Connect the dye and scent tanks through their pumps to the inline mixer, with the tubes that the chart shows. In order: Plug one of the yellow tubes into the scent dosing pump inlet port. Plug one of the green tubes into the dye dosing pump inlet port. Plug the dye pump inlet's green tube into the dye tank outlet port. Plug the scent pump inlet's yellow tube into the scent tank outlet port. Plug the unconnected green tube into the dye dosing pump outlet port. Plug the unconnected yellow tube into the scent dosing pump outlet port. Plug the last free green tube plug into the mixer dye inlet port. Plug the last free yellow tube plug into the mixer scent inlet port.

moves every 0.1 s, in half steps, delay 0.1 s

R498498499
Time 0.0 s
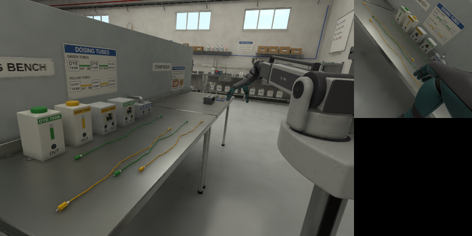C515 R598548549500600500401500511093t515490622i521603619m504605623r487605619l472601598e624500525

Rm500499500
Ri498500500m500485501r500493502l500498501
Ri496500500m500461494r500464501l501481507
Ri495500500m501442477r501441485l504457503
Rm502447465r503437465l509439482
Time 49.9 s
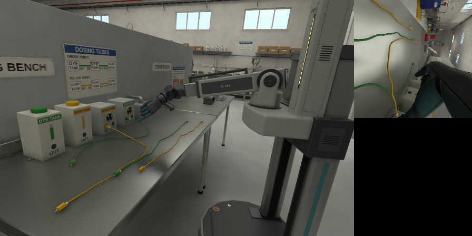C515 R452577515424564509488500401065t515490622i516603619m506536587r491531578l482532570e513536529

B530561500
B531562501
B531563501
B531563500
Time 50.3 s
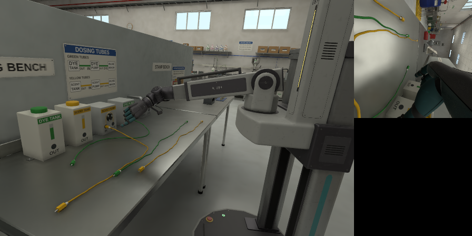C515 R435577489424564509488500401065t515490622i516603619m506536587r491531578l482532570e497536503

B530562500
B529561500
B528558500
B527555501
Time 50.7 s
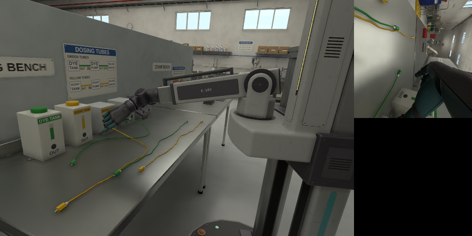C515 R419577463424564509488500401065t515490622i516603619m506536587r491531578l482532570e481536478

B526552501
B524548500
B521542500
B518537500
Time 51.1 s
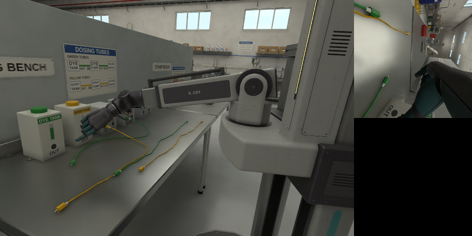C515 R406577443424564509488501401065t515490622i516603619m506536587r491531578l482532570e468536458

B515532500
B513526500
B510519500
B506513500
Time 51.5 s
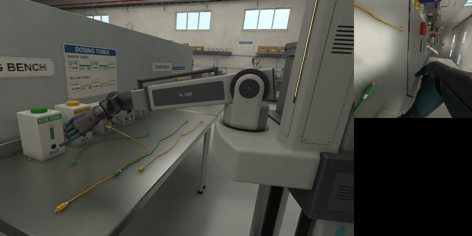C515 R398577432424564509488501401065t515490622i516603619m506536587r491531578l482532570e460536447

B503506500
hold
hold
hold
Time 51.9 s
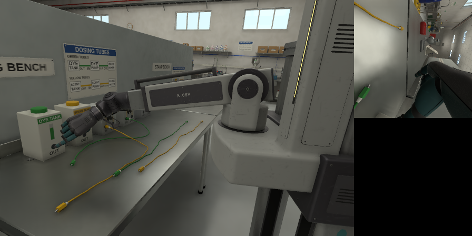C515 R398577431424564509488500401065t515490622i516603619m506536587r491531578l482532570e459536445

hold
hold
hold
R498506506497504497500t500503500i500498501
R497512510494510492500t501506500i500495502
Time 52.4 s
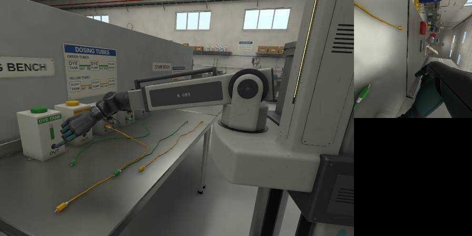C515 R398577431424564509488500401065t515490622i516603619m506536587r491531578l482532570e459536445

R495512512489514488500t500509500i499492502
R497510510486518486500t500511500i499490503
R497510510484520481500t500510499i500490499
R495510512483522480500t500511492i500491495
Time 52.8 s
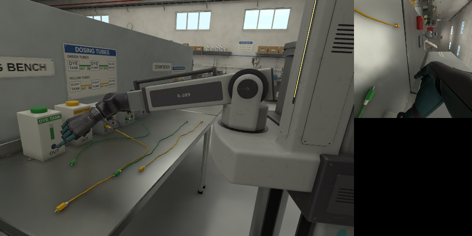C515 R398580433432572512476493403050t515500622i515594621m506536587r491531578l482532570e458537446

R494512513481526479500t500511487i500491489
R495512512483526477500t500509487i501491486
R495512512483524477500t501509490i501490488
R496512515483524480500t502509493i502490493
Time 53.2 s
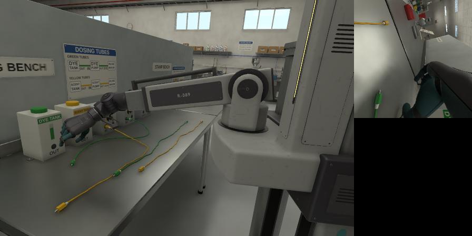C515 R397583436447584512456485411030t515513610i516581610m506536587r491531578l482532570e455537447

R496512515483526480500t501510496i501490498
R495512512481526479500t500504499i500498499
R494512513481524479500t500510497i501491497m500499497r500499496l501500498
R496512515481524479500t500501499i500498500m500501500r500500499l501500500
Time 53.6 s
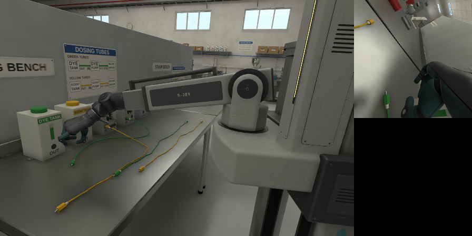C515 R397586439464593508437482424017t517523605i517573605m506536587r491531578l482532570e452537449

R496512515481526479500t500501500i500497500m500501500
R494512513483526480500t501506498i501492497m500499498r500499498l501500499
R494514513483524480500t500499500i500500501m500500501r500500501l500500501
R496514515481524479500t501499500i500502501
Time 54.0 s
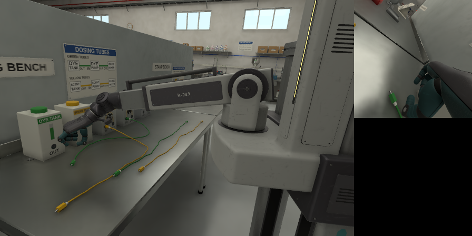C515 R397589441480598500421483441007t517528603i518565603m506536585r491531577l482532569e449538452

R494512516481526479500
R496514517484526479500t500499501
R497514516484524479500r500500499
R496514515481524479500
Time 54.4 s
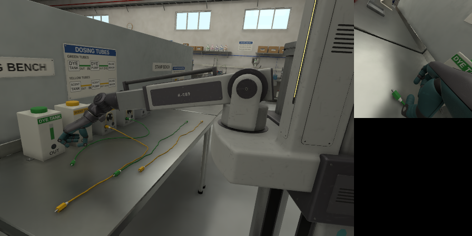C515 R397592444495599488409490459012t518526604i518570605m506536587r491531579l482532570e445540456

R495512512483520483500
R497512510488516487500
R498512512492512491500
R498510512494508492500
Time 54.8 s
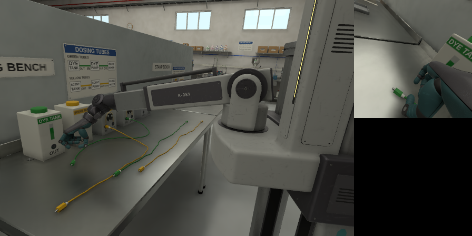C515 R396595446504597477404498474012t517526604i518570605m506536587r491531578l482532570e442542459

R498506509
hold
hold
hold
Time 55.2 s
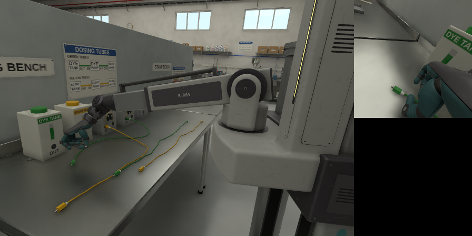C515 R396596448506597475403500476012t517526604i518570605m506536587r491531578l482532570e441542460

hold
hold
R498500499
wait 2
R499500502500502500500
hold
